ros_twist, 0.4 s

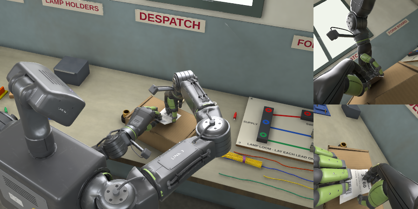R 580 -18 103, -11 -10 -99, 65 75 -15, 42, tips 15 17 125, 21 75 125, 4 75 125, -12 77 122, -27 79 109. L 514 1 117, 79 0 -62, -62 0 -79, 0, tips 15 -40 124, 21 -54 125, 4 -55 125, -12 -51 121, -28 -52 109. Base. Camera -381 -629 1114, 62 44 -64, 57 -82 0

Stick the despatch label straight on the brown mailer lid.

right_twist: {linear: {x: 0.000, y: -0.001, z: 0.000}, angular: {x: 0.00, y: 0.00, z: 0.00}}
right_gripper: {position: 0.045}
right_thumb: {thumb_x: 0.000, thumb_y: 0.000, thumb_z: 0.000}
right_index: {index_x: 0.000, index_y: 0.003, index_z: 0.001}
right_middle: {middle_x: 0.000, middle_y: 0.003, middle_z: 0.002}
right_ring: {ring_x: 0.000, ring_y: 0.000, ring_z: 0.000}
right_little: {little_x: 0.000, little_y: 0.000, little_z: 0.000}
left_twist: {linear: {x: -0.010, y: 0.000, z: 0.000}, angular: {x: 0.00, y: 0.00, z: 0.00}}
left_gripper: {position: 0.015}
left_thumb: {thumb_x: 0.001, thumb_y: 0.023, thumb_z: 0.001}
left_index: {index_x: 0.000, index_y: -0.013, index_z: 0.002}
left_middle: {middle_x: 0.000, middle_y: -0.011, middle_z: 0.000}
left_ring: {ring_x: 0.000, ring_y: -0.021, ring_z: 0.002}
left_little: {little_x: 0.000, little_y: -0.022, little_z: 0.000}
cmd_vel: {linear: {x: 0.000, y: 0.000}, angular: {z: 0.000}}
